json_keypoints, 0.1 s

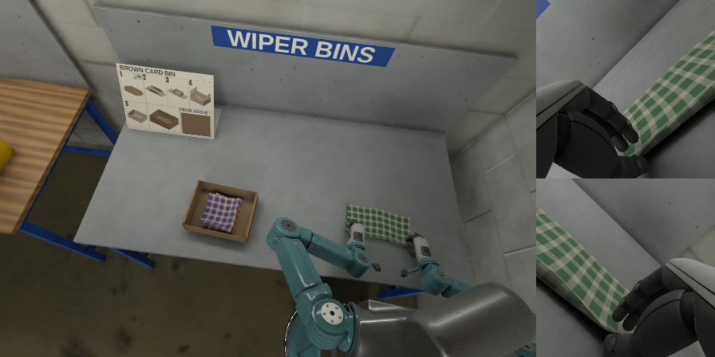R 436 -140 843, 32 -1 -95, 95 -1 32, 15, tips 15 32 124, 21 62 125, 4 62 126. L 441 93 844, 33 -1 -94, -94 1 -33, 16, tips 15 -31 124, 21 -62 125, 4 -62 125. Base. Camera 46 424 1978, 44 5 -90, 19 -98 5
{"right": {"points": [397.8, -138.9, 956.6, 419.7, -139.6, 837.3, 453.2, -140.1, 848.7], "thumb": [15.1, 31.7, 124.5], "index": [21.1, 61.8, 125.4], "middle": [4.1, 62.3, 125.8]}, "left": {"points": [401.0, 93.7, 957.0, 423.4, 93.1, 837.7, 457.6, 92.6, 849.6], "thumb": [14.9, -31.0, 124.3], "index": [20.8, -62.0, 125.2], "middle": [4.4, -62.4, 124.9]}, "base": [0.0, 0.0, 0.000]}

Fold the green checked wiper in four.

{"right": {"points": [395.2, -138.5, 958.4, 411.9, -139.7, 837.9, 450.2, -140.3, 849.9], "thumb": [15.1, 30.7, 124.5], "index": [21.1, 62.8, 125.4], "middle": [4.1, 63.3, 125.8]}, "left": {"points": [398.5, 92.7, 959.0, 414.4, 92.4, 838.2, 454.5, 91.7, 850.8], "thumb": [14.9, -29.0, 124.3], "index": [20.8, -65.0, 125.1], "middle": [4.4, -64.4, 124.8]}, "base": [0.1, 0.2, 0.000]}
